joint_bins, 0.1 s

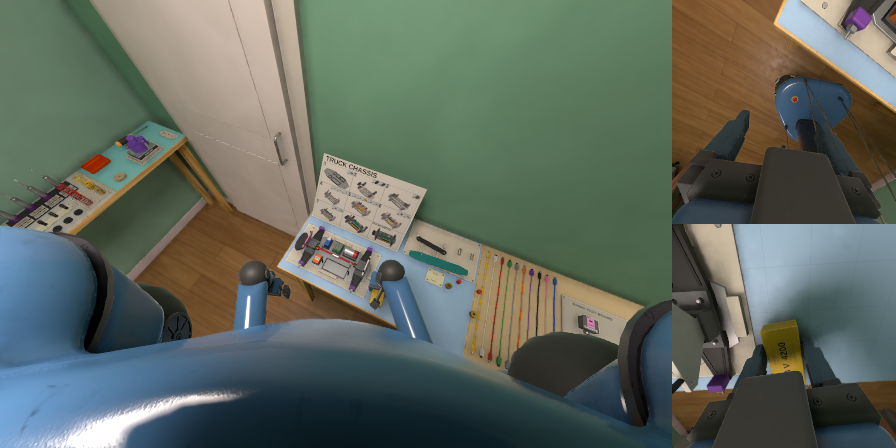R joints -18 -15 102 0 -87 31, 322 -137 843, 0 0 -100, -21 -98 0, 53. L joints 11 -29 122 0 -93 -11, 255 250 904, 0 0 -100, 0 -100 0, 94. Torso joints 818. Base. Camera 96 7 1727, 49 5 -87, 11 -99 0

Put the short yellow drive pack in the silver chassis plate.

128 128 128 128 128 128 93 128 128 128 128 128 128 255 128 128 128 128
